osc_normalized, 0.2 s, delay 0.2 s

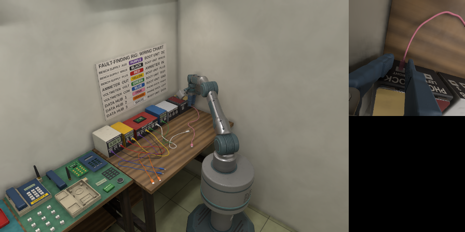R 620 -413 65, 6 3 -100, 0 100 4, 32. Base. Camera -512 1146 1087, 56 -66 -51, -77 -64 -1

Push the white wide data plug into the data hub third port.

[-0.161, 0.265, 0.104, 0.060, 0.001, -0.450, 0.29, 0.000, 0.000, 0.000]
